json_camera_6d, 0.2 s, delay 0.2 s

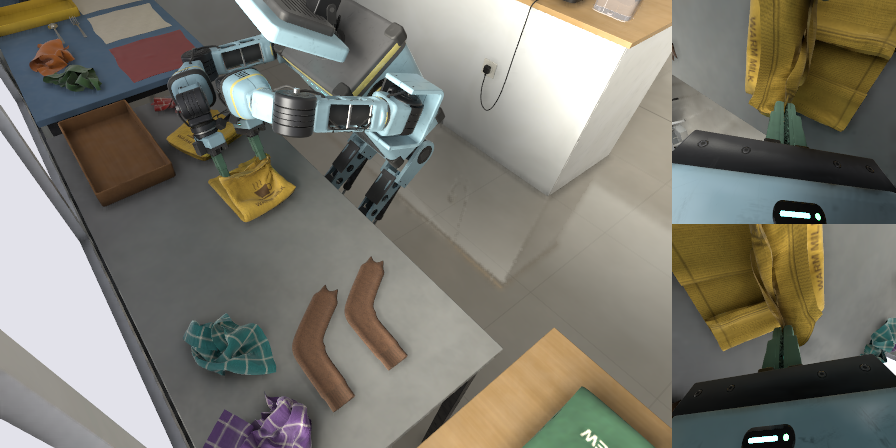R -318 -143 1260, 28 85 45, 58 22 -78, 2. L -224 -205 1309, 30 85 44, -57 -21 80, 3. Base. Camera 954, 0 -65 -76
{"right": {"position": [-0.318, -0.143, 1.260], "rotation": [0.763, -0.485, 0.427, 0.580, 0.224, -0.783], "gripper": 0.002}, "left": {"position": [-0.224, -0.205, 1.309], "rotation": [-0.766, 0.490, -0.416, -0.568, -0.213, 0.795], "gripper": 0.003}, "base": [0.000, 0.000, 0.000]}

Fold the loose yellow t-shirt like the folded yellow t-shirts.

{"right": {"position": [-0.325, -0.135, 1.284], "rotation": [0.759, -0.489, 0.430, 0.558, 0.148, -0.816], "gripper": 0.000}, "left": {"position": [-0.232, -0.197, 1.333], "rotation": [-0.766, 0.489, -0.417, -0.542, -0.144, 0.828], "gripper": 0.000}, "base": [0.000, 0.000, 0.000]}
